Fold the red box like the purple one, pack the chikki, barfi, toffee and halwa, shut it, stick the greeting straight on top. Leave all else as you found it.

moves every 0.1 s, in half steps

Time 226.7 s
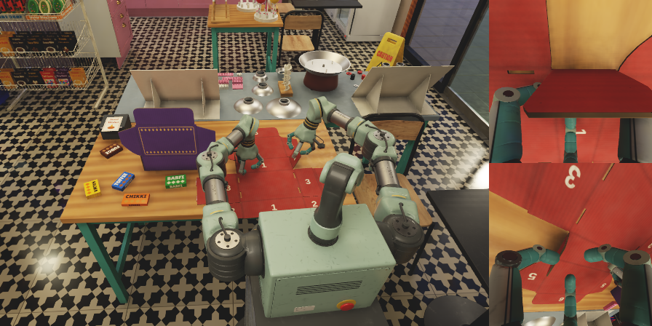C542 R555726516473596497404473488042t500474630i526515632m473515633e613670460 L505746511500600501439499579037t500528630i522487630m477487630e474683447

R415494486501500484500t500499502
R415512486502500482500t500497503 L500512493
R417526487503500481500t500495503
R424542487502500479500t500495503
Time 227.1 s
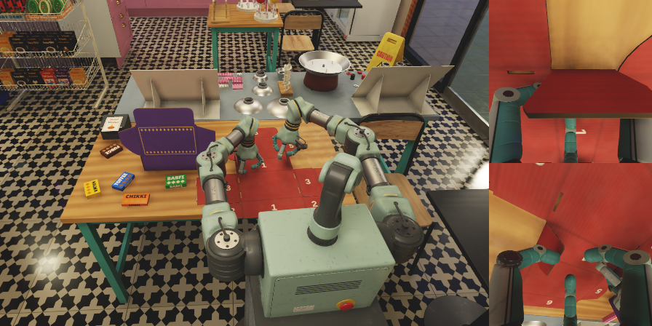C542 R540729514485599498402484487043t500473631i526515632m473515633e597668461 L505746511500600501439499579037t500528630i522487630m477487630e474683447

R433552488502500482500t500494503
R446556490502500487500t500496502
R464554493501500491500
R479546495
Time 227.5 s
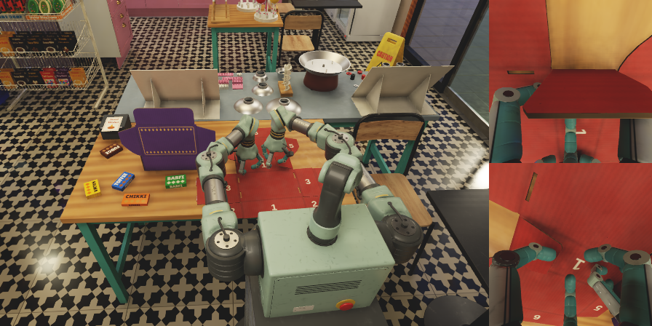C542 R531739513493600499401493487046t500468633i526515632m473515633e582673460 L505746511500600501439499579037t500528630i522487630m477487630e474683447

R489534495501500498500
R495520497
R499506497
R507484497t500501500
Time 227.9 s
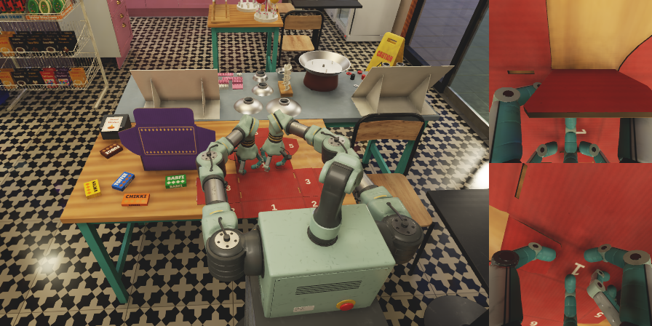C542 R530742513493600499401493487047t500468633i526515632m473515633e579675459 L505746511500600501439499579038t500528630i522487630m477487630e474683447

R516456498t500501501
R537434503499500504500
R557426505500500507500 L500510493
R570418497499500509500 L500480493
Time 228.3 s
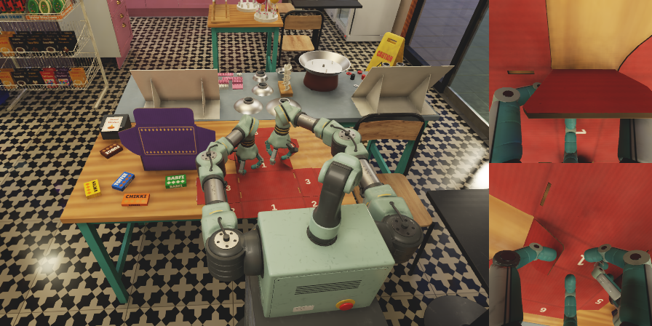C542 R537731514491600499401491487046t500469634i526515632m473515633e587670461 L505746511500600501439500579038t500528630i523487630m477487630e474683447

R571408485t500500499 L500438493
R578424463 L501392491t500502501
R590456438499500502500e629486491 L502364482500496500500i502499501m498499501
R598492426e637506484 L504392455500488500500
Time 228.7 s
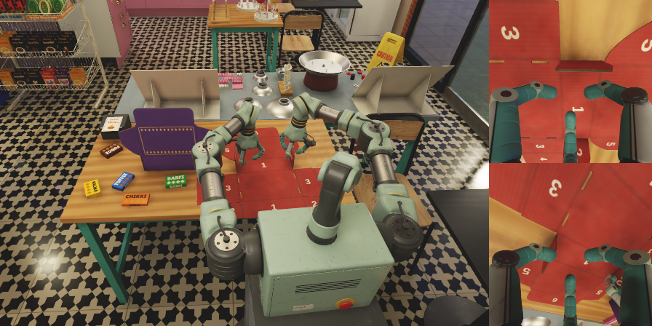C542 R552720507489599499401489487046t500469633i526515632m473515633e608661460 L505728509500600500438500579045t500530632i526485633m474485633e471673447

R593510427498500503500e623518479 L507438422500476500500
R584518429 L506486395500468500500e418520476
R579524419498500503500 L505512378500462500500
R573532407 L507532365498460499500
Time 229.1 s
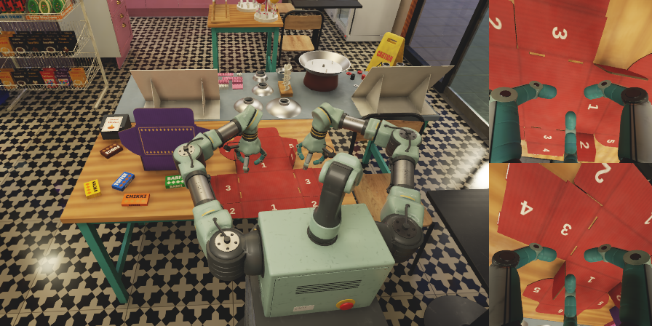C542 R566723496487599499402487487046t500469633i526515632m473515633e631664455 L506724493500600501426499567046t500531632i527484633m473485633e457673442

R559542392 L509540359498458499500
R539552386 L511550363498458499500
R523560385 L509568376498460499500
R512566400 L506580402498470499500
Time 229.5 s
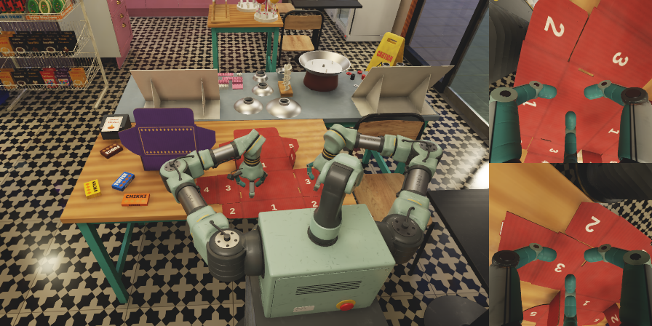C542 R575734474486599499402486488046t500469633i526515632m473515633e647671448 L508735467500600501410499543046t500531632i527484633m473485633e446684436

R507564430 L503574442498482499500
R503554461 L501558477
R501530484 L502544494e506540492
L499532497
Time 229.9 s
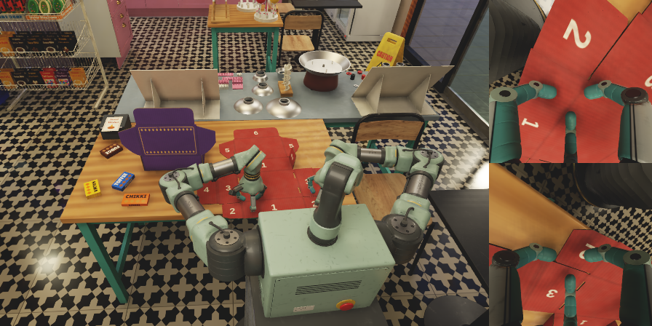C542 R576743467486599498402486488046t500469633i526515632m473515633e650678446 L509745462500600500408500538046t500531632i527485632m473485632e445694433

R499500497
Lm500499501
Lt500501501
hold
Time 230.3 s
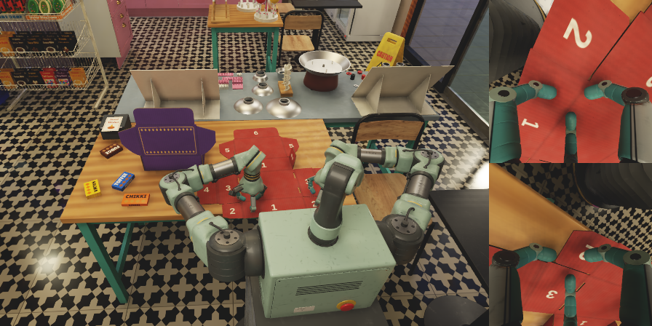C542 R576743467486599498402486488046t500469633i526515632m473515633e650678446 L509745462500600500408500539046t500531631i527485631m473485631e445695433

Lt500501502m500498502
Li499499503
hold
R499498502 Lm500498503
R498498503 Lt500501503i499498504
hold
Lm500497503
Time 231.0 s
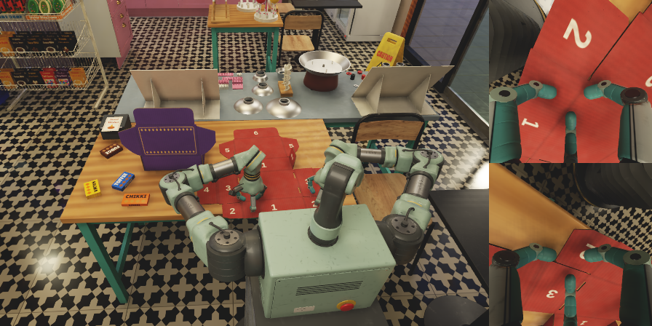C542 R576743467486599498402486488046t500469633i526515632m473515633e650678446 L509745462500600500408500539046t500530632i527485632m473485632e445695433

R498498499 Lt500502502
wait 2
R498504499 Lt500503502
R497512498
R495514497
R494508498
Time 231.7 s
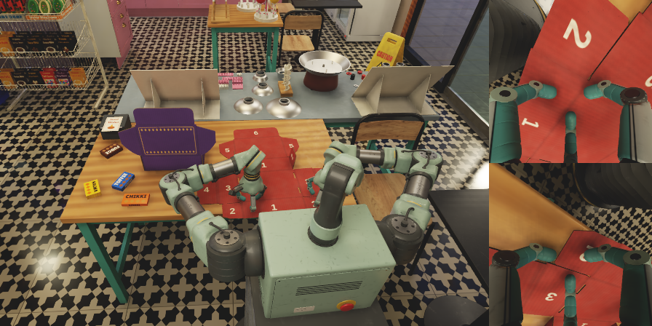C542 R576745467486599498402486488046t500469633i526515632m473515633e650679446 L509745462500600500408500539045t500530633i527485632m473485632e445695433

R491502499 Lt500503502i500497504m499496503
R487500498
R487500498 Lt500504502
hold
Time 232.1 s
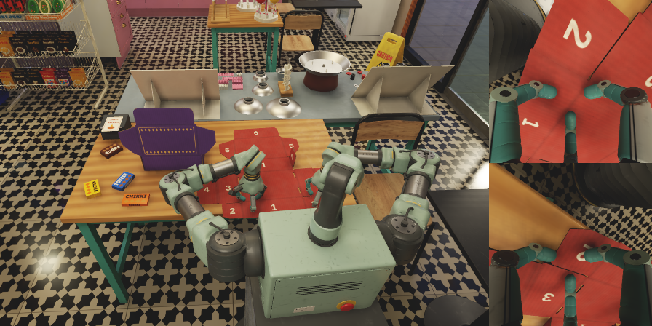C542 R574745467487599498402487488046t500468632i526515632m473515633e648679447 L509745462500600500408500539046t500530633i527485632m473485633e445695433

R494496498499500504500t500501500
R494490498499500509500t500502500
R496484499499500516500t500503500
R497476498497498522500
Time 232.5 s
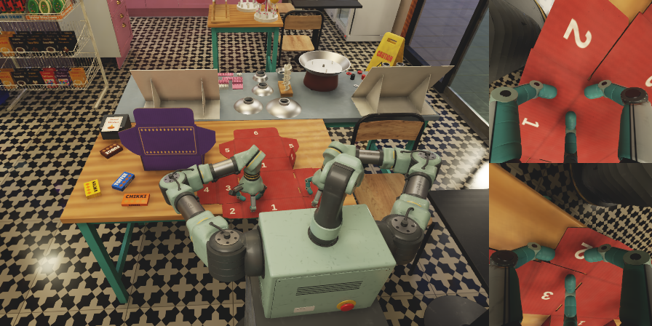C542 R573744467482598498402482488048t500466634i526515632m473515633e650680446 L509745462501600500408500539046t500531633i527485632m473485633e445695433

R497468498496498527500t500505499 Lm499495503
R494462498498500528500 Li500496504
R487456498498500521500t500506498
R478452497t500507497
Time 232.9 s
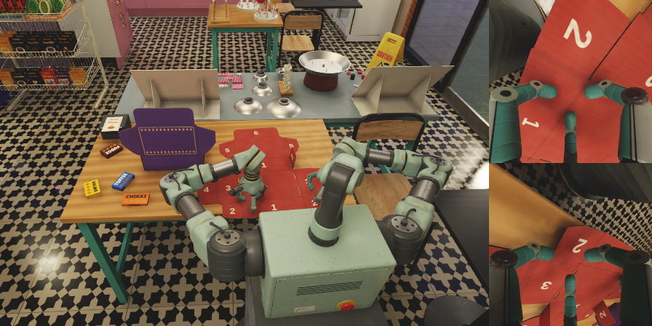C542 R573738467468595496406468488048t500466634i526515632m473515633e656681441 L509745462500600500408500538046t500531633i527485632m474485633e445695433

R465448495499498502500t500508497
R451450494501500496500 Li500495503
R436456491502500489500t500507498 Lm498495502
R426466491502500487500 Li500494503
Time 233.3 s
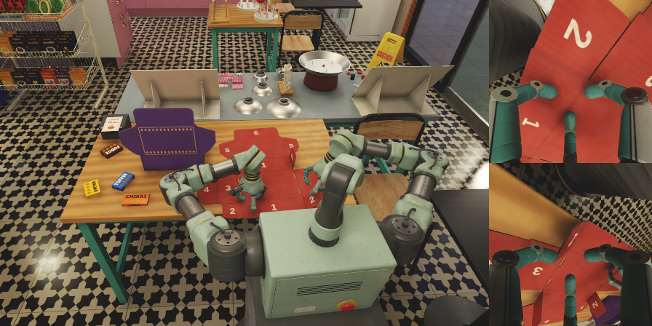C542 R567729466470595496405470488044t500472630i526515632m473515633e650676446 L509745462500600500408500539046t500531633i527485632m474484633e445695433

R419480488503498485500t500502501 Lt500503501m498496502
R416494489501498484500t500499503e403474550 Le503508499
R416510489502500482500t500497504 L499518497i501495504m498497503
R417526490501500481500t500496504 Lm498498503
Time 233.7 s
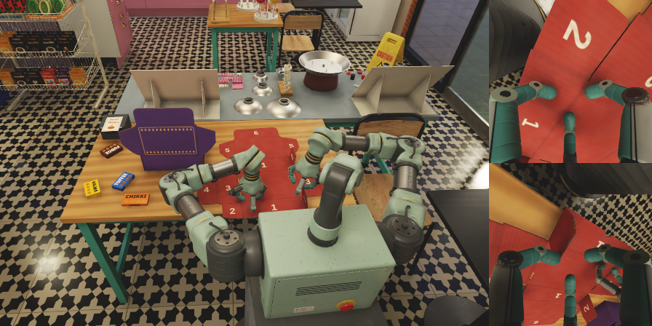C542 R552727464480598497403480487042t500475630i526515632m473515633e633671455 L508745462501600500408500539047t500532632i526484632m473483632e445695433

R423542489502500482500t500494504
R430554489502500482500t500494504
R445556492502500487500t500496502 Lt500502502m498499503
R463554494501500491500 Li502495504
